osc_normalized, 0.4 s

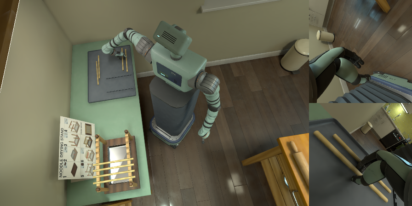R -53 -624 817, 0 -1 -100, -69 72 0, 19, tips 13 23 105, 18 56 106, 3 54 105. L 38 354 555, 5 -40 -91, 79 -55 28, 30, tips 13 -18 104, 17 -61 105, 3 -60 105. Base. Camera 620 382 2300, -30 -29 -91, -60 80 -6

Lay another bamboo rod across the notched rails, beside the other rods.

[-0.003, -0.001, 0.001, 0.000, 0.000, 0.000, 1.00, 0.002, 0.030, 0.001, -0.001, -0.035, -0.001, 0.000, -0.037, 0.003, 0.000, 0.002, -0.001, 0.000, 0.000, 0.000, 0.26, 0.000, 0.000, 0.000, 0.000, 0.000, 0.000, 0.000, 0.000, 0.000, 0.000, 0.000, 0.000]
